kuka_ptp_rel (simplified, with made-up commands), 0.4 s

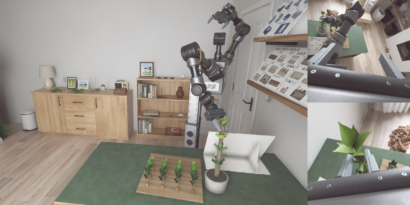R joints 33 127 -105 123 26 -28 -66, 197 -746 1181, 55 -56 -62, -72 -70 0, 31. L joints 154 -6 -38 77 -59 44 159, 31 -175 1772, -33 -74 -59, -93 13 35, 110. Torso joints 932. Base. Camera 249 -1785 1627, -39 87 -29, 91 41 1

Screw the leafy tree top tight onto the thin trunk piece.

R: PTP_REL {A1 3.48, A2 -4.86, A3 -7.70, A4 -26.07, A5 12.09, A6 50.36, A7 -15.49}
L: PTP_REL {A1 -0.15, A2 0.03, A3 -0.14, A4 -0.06, A5 0.00, A6 0.08, A7 -0.18}
